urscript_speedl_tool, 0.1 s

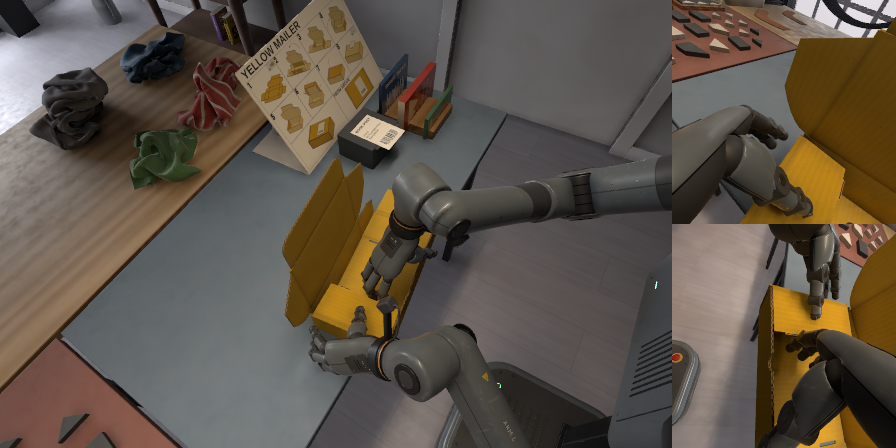R 70 731 349, 30 95 12, -79 32 -52, 96, tips 17 -22 118, 30 116 117, 6 119 117, -19 114 117. L -60 719 250, -13 67 73, 91 -22 36, 76, tips 19 -4 126, 28 -97 126, 6 -96 125, -18 -103 121. Base. Camera 794, -8 83 55, 100 10 0

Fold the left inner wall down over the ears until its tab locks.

speedl(in_tool([0.000, 0.000, 0.000, 0.00, 0.00, 0.00]), a=5) # right
rq_move(0) # right
set_thumb([-0.001, 0.042, 0.021]) # right
set_index([0.000, -0.022, 0.017]) # right
set_middle([0.000, -0.019, 0.012]) # right
set_ring([0.000, -0.010, 0.005]) # right
speedl(in_tool([0.000, 0.000, 0.000, 0.00, 0.00, 0.00]), a=5) # left
rq_move(11) # left
set_thumb([-0.003, 0.117, -0.022]) # left
set_index([-0.002, -0.042, -0.006]) # left
set_middle([0.000, -0.034, -0.002]) # left
set_ring([0.000, 0.000, 0.000]) # left
set_base([0.000, 0.000, 0.00])
